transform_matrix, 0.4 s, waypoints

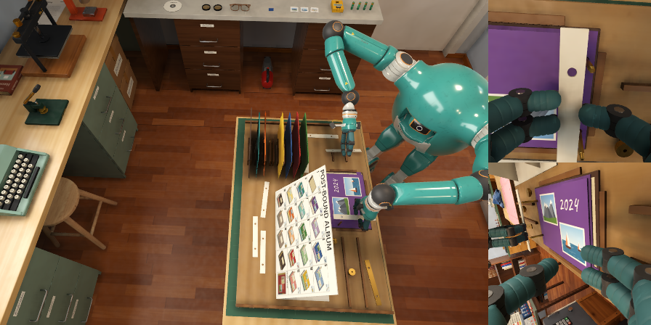R 481 -76 895, 51 69 -51, -34 -39 -86, 20, tips 0 -19 145, 12 18 147, -12 18 147. L 636 158 867, 0 0 -100, 60 80 0, 14, tips 0 16 130, 12 -15 131, -12 -15 131. Base. Camera 1218 206 2002, -27 -39 -88, -82 57 0
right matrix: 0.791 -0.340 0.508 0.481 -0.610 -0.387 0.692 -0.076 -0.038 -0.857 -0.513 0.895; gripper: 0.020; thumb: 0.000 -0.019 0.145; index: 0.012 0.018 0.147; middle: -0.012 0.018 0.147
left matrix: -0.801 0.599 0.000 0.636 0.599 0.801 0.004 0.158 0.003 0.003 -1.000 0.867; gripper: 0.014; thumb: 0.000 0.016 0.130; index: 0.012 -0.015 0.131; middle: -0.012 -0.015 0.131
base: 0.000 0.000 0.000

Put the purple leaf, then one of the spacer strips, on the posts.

right matrix: 0.791 -0.340 0.508 0.481 -0.610 -0.387 0.692 -0.076 -0.039 -0.857 -0.513 0.894; gripper: 0.021; thumb: 0.000 -0.020 0.145; index: 0.012 0.019 0.147
left matrix: -0.801 0.599 -0.001 0.645 0.599 0.801 0.004 0.170 0.003 0.003 -1.000 0.865; gripper: 0.000; thumb: 0.000 0.012 0.127; index: 0.012 -0.013 0.130; middle: -0.012 -0.013 0.130
